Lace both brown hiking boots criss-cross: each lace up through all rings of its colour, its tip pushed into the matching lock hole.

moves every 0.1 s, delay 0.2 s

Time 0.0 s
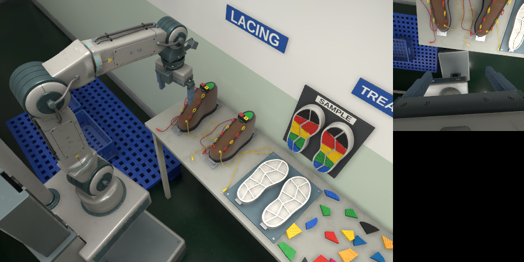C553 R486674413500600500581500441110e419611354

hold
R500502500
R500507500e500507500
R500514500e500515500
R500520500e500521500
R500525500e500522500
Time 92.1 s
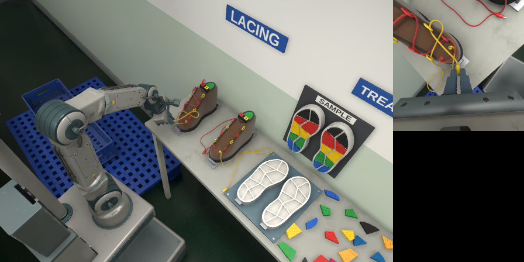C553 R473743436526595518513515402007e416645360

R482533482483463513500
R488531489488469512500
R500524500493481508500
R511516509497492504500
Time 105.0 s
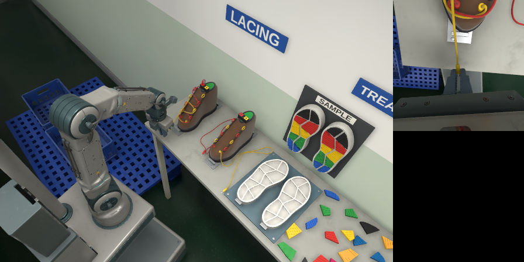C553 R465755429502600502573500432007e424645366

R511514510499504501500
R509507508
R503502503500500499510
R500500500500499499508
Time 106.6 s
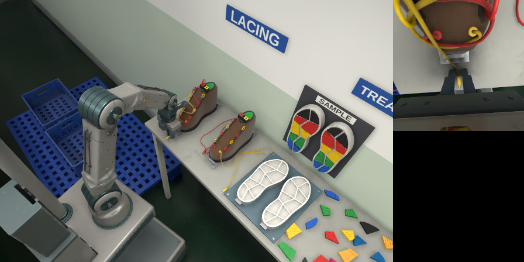C553 R473763436500600500566500425015e437649376

hold
R500500500500500500485
hold
hold
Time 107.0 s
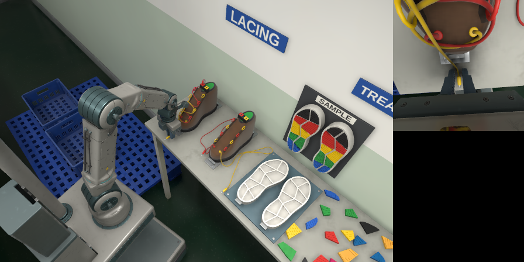C553 R473763436500600500566500425009e437649376

hold
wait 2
R507490496502503498500
R515478491504506495500
R524464486506510493500
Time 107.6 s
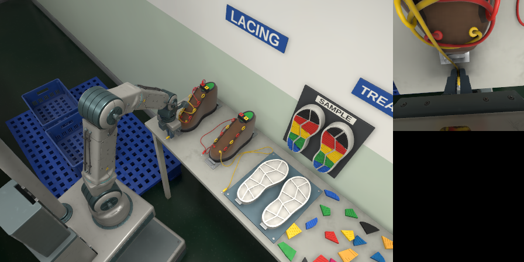C553 R474761436501600501565500424006e436648375

R530456483508512491500
R534452481510513490500
R534451480511513490500
R535451482511513491500
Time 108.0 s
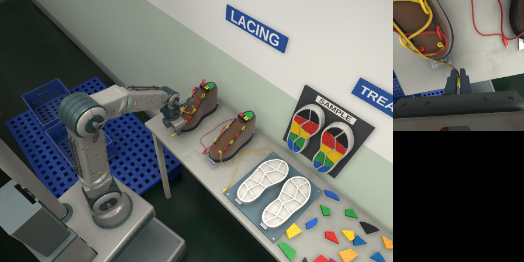C553 R486744429514598511552502415006e424645364

R535451485512513491500
R538452494513513492500
R540454503514513492500
R543458515514512493500
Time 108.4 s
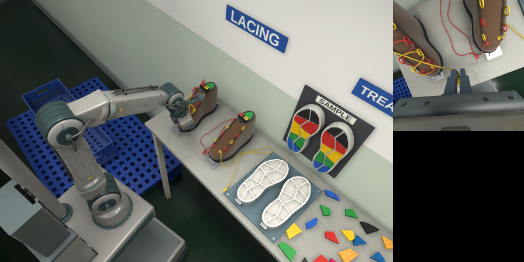C553 R501723422530592524536512407006e415645357

R542462524515511494500
R541466531515511494500
R538471533515511495500
R529483529514511498500
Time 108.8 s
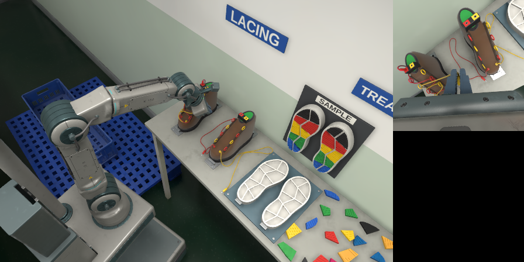C553 R519706431544582536521529407006e421645360

R518496522513512501500
R506508514515518507500
R498516508517524513500
R495521505518527516500
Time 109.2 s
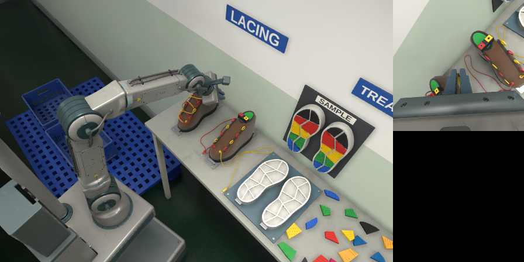C553 R528703440551576542501548412006e427645364

R493522503518527516500
R492521503519527516500
R492519504519527516500
R492519505518527516500
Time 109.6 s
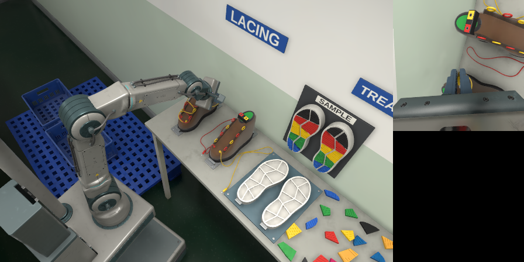C553 R525712442550575543457564437006e428646364

R490519508517525515500
R486520512512517510500
R483521515506508505500
R482519517
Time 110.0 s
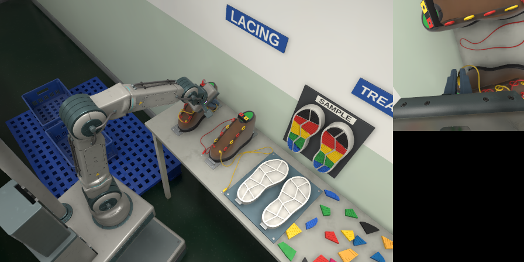C553 R521720446550575543428564472006e428646366

R484514517
R490507511
hold
hold
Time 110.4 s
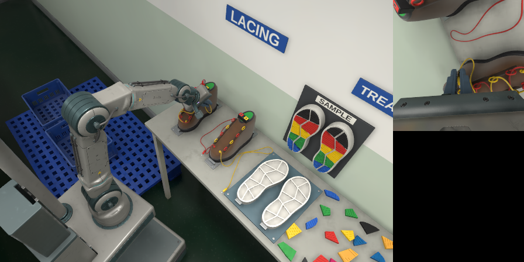C553 R515727453550575543427563475006e429646368

hold
hold
hold
hold
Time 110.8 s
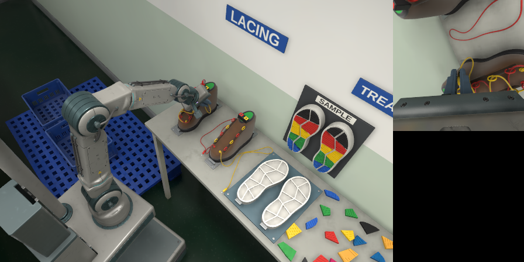C553 R515727452550575544427563475006e429646368

R500500501502501501500
R499500503503503502500
R498500504
R497499505
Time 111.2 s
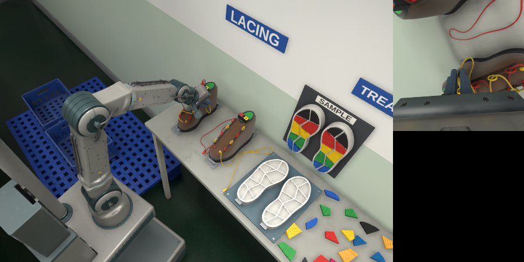C553 R515727453550575544425563478006e429646368

R497499505
R497499505
R497499505
R497498505
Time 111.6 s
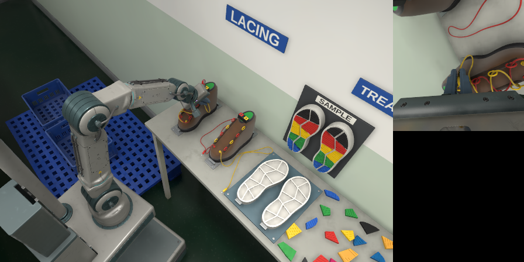C553 R513726455550575544425563478006e429646369

R498498505
R498499505
R497500505
R497500504
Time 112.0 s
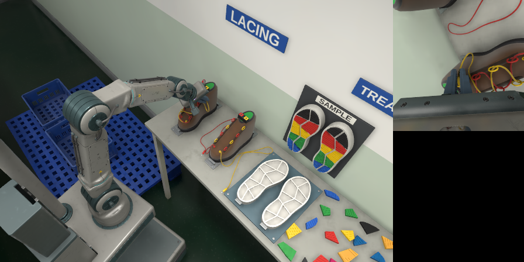C553 R512726457550575544425563478006e429646370

hold
hold
hold
R500500500500501500519
hold
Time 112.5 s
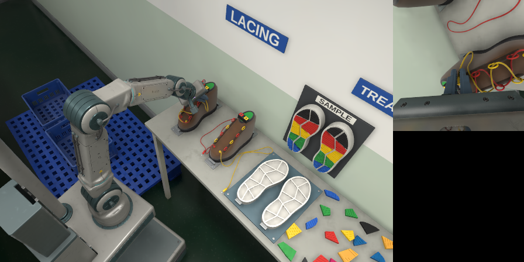C553 R512726458550575544425563478006e429646370

R500500500500500500500
R500500500
R498499502496494497500
R495497507488481489500
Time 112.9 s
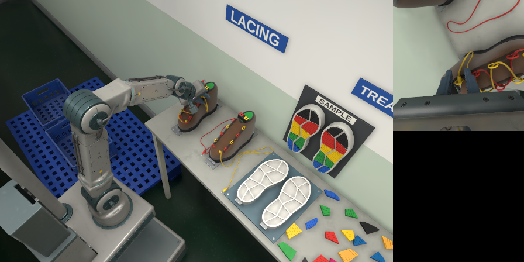C553 R512726458550575544425563479025e429646370

R492496511484476485500
R491499512490485491500
R492502511497495497500
R496502505
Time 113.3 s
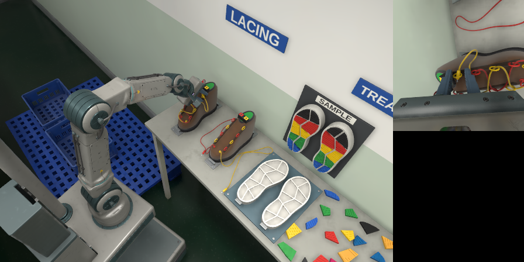C553 R509725462550575544444566451025e429647371

R499500501500500500475
R500499500
hold
hold
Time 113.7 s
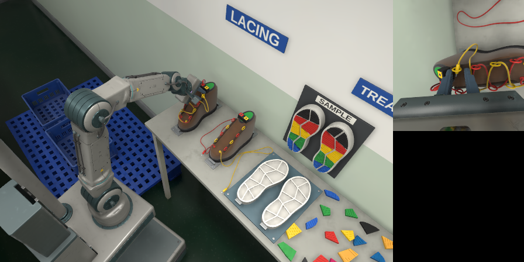C553 R508725464550575544444566450007e429647372

hold
hold
hold
hold
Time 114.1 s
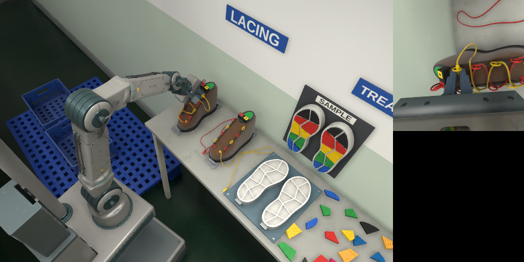C553 R508725464550575544444566450006e429647372

R494499505
R487496509499499500500
R483490502494494499500
R482486489488488499500
